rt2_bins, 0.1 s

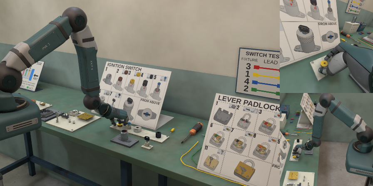R 565 -14 23, 36 41 -84, 75 -66 0, 19, tips 16 23 125, 15 71 125, 7 43 74. Camera -310 -1100 650, 65 69 -32, 73 -68 -1

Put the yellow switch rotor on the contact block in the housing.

0 128 128 128 129 128 128 204 128 128 128 128 128 128 128 128 128
